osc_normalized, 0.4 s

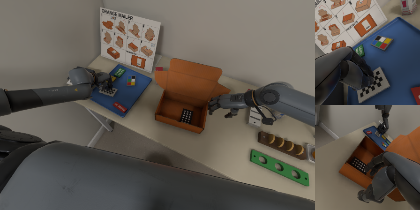R 432 -208 134, 0 0 -100, 16 99 0, 52, tips 16 13 124, 27 81 125, 6 82 125, -16 81 121. L 525 397 46, 1 0 -100, -99 11 -1, 0, tips 17 -35 124, 24 -52 125, 6 -53 125, -13 -40 66. Base. Camera 115 14 672, 49 10 -87, 21 -98 0

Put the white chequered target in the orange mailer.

[0.000, 0.000, 0.000, 0.000, 0.000, 0.000, -0.09, 0.000, 0.000, 0.000, 0.000, 0.000, 0.000, 0.000, 0.000, 0.000, 0.000, 0.000, 0.000, -0.009, 0.014, 0.003, 0.000, 0.000, 0.000, 0.07, 0.000, 0.149, 0.000, 0.020, -0.173, 0.001, 0.000, -0.178, -0.002, 0.000, 0.000, 0.000, 0.000, 0.000, 0.000]
